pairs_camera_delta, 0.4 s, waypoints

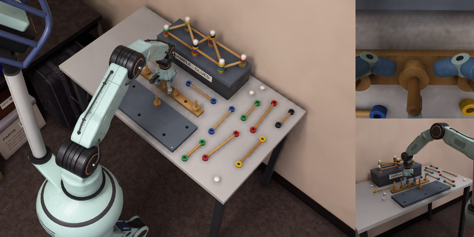R -58 -160 1964, 0 56 83, -30 -79 53, 46, tips 0 -31 133, 27 16 132, -27 15 133. Base. Camera 1576, -1 -55 -83

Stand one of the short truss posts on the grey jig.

position x=+0 y=+2 z=+3 rotation rx=+0.4 ry=+0.2 rz=-0.2 thumb thumb_x=+0 thumb_y=+0 thumb_z=+0 index index_x=+0 index_y=+0 index_z=+0 middle middle_x=+0 middle_y=+0 middle_z=+0
